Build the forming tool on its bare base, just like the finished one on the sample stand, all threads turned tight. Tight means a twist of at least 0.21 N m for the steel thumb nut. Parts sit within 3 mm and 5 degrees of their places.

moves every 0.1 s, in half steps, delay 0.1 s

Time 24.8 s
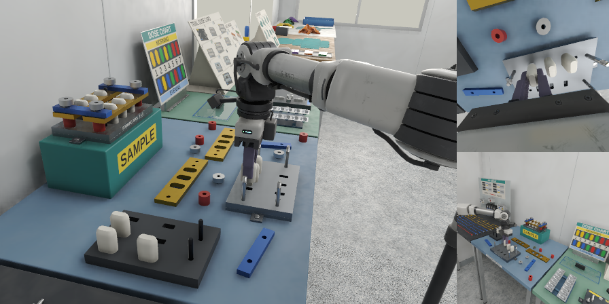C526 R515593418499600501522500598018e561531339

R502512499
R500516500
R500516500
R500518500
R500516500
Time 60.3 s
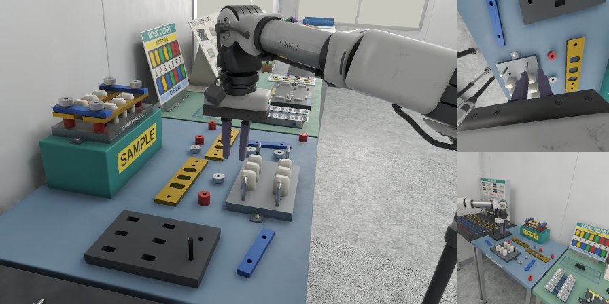C526 R506577403499600500402499521020e567525337

R461502393
R461502393
R462504395
R462508401
R467512410
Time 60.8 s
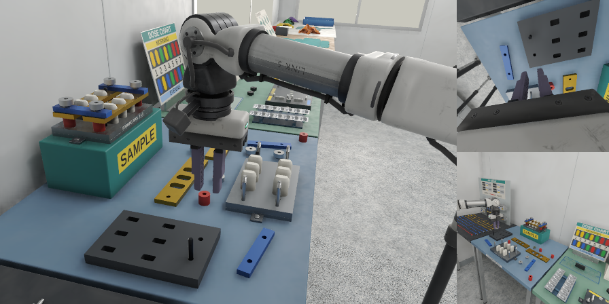C526 R495578375499600500402499521020e574529331

R477528436
R486544463
R493542485
R499530496
R501514502
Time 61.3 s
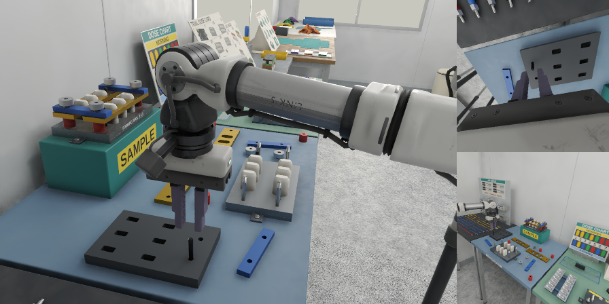C526 R491586363499600500402499521020e575534329

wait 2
R500500500
R500502500
R500510500
R500522500
R500532500
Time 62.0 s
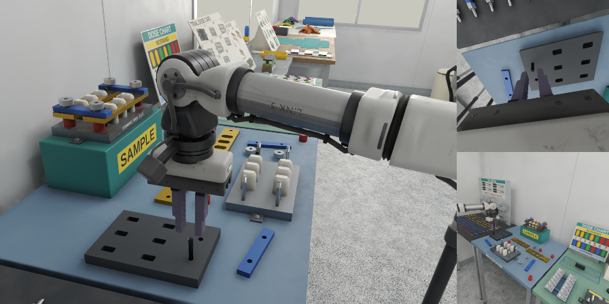C526 R491588363499600499402499521020e575535329

R500538500500502500500
R500530500
R500520500500500500480
R502510499
R500506500
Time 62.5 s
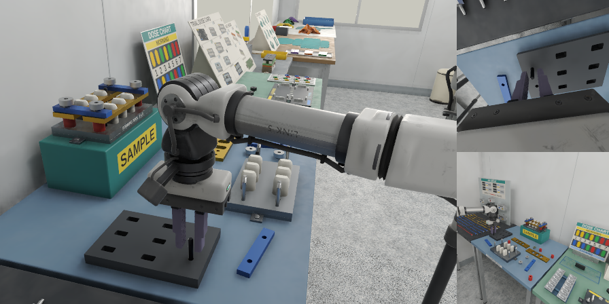C526 R491596363499600499402499521020e575539328

R500502500
hold
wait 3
R500486500
R500468500
R503438503e501476504
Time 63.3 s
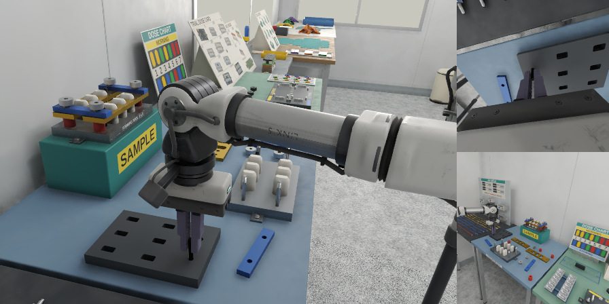C526 R491596363499600499402499521007e575539328

R510418511e504466505
R529420532
R548438556
R561462571
R568480579
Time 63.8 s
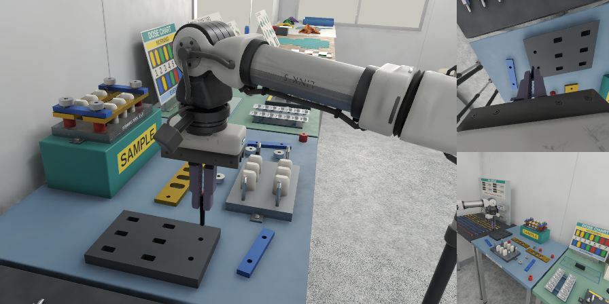C526 R497578369498600499402499521007e578530329

R571490582
R571488582
R571488582
R571490582
R568494579e492488509
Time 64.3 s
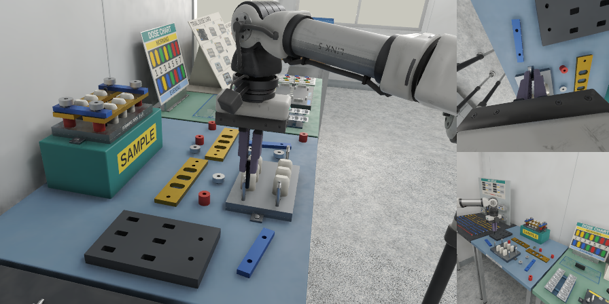C526 R515574390499600499402499521007e581524329

R562502575
R549518560
R535536543
R521550525
R510554511502500499500
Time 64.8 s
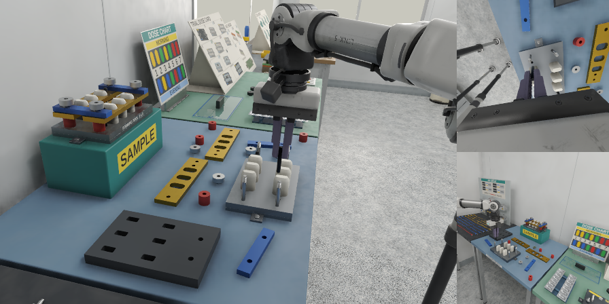C526 R529577407499600499402499521007e578522331

R503542503
R500528500
R500514500
hold
hold
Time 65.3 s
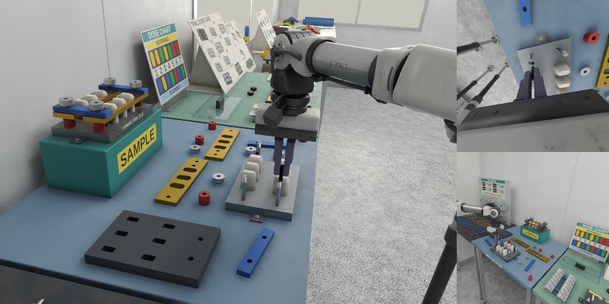C526 R530587409499600500402499521007e577525331

hold
R500510500
R500520500
R501522502
R498518501
R498514501
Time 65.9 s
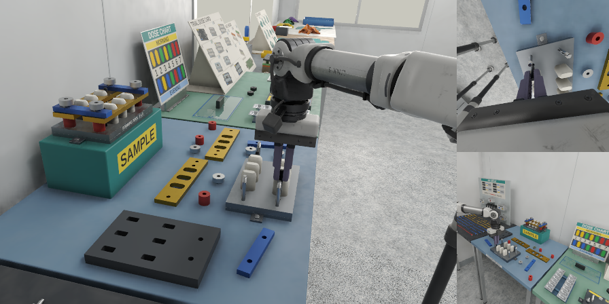C526 R530590409500600500402500521007e576526331

R500512500
R500514500
R500516500
R500518500
R500518500
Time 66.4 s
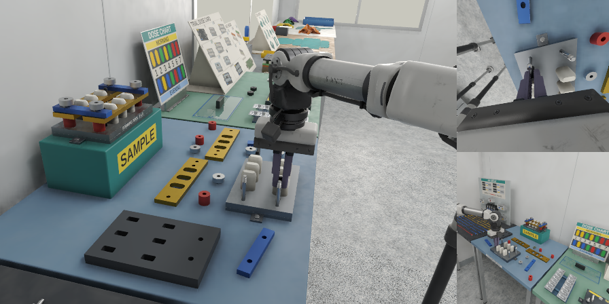C526 R530594409500600500402500521007e576528330

hold
hold
hold
R500500500500500500513
hold
hold
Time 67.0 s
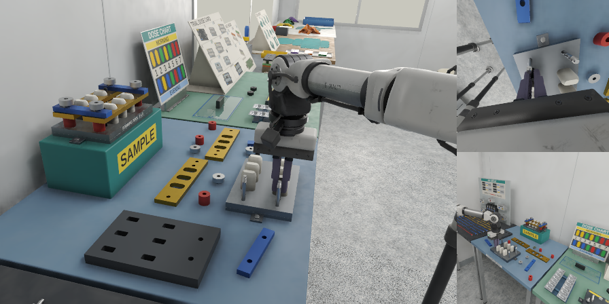C526 R530596409500600500402500521007e575529330

hold
hold
hold
R500494500
R500480500
